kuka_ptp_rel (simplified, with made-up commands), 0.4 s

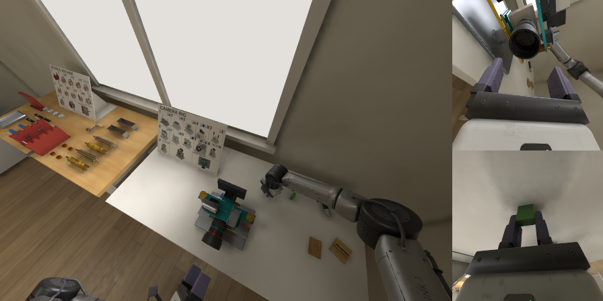R joints 70 25 -107 73 -101 62 107, 559 -152 35, 0 0 -100, -80 -60 0, 27. L joints 7 44 -100 129 -89 -77 -25, 191 94 139, 94 -34 -4, -14 -48 87, 82. Torso joints 457. Base. Camera 233 12 778, 59 9 -80, 16 -99 0

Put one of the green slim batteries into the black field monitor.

R: PTP_REL {A1 7.38, A2 3.25, A3 0.14, A4 10.28, A5 2.35, A6 5.21, A7 1.97}
R: GRIP(0.0)
L: PTP_REL {A1 -0.02, A2 0.02, A3 -0.02, A4 -0.15, A5 -0.06, A6 -0.01, A7 0.16}
SET_torso({t1 0.9})
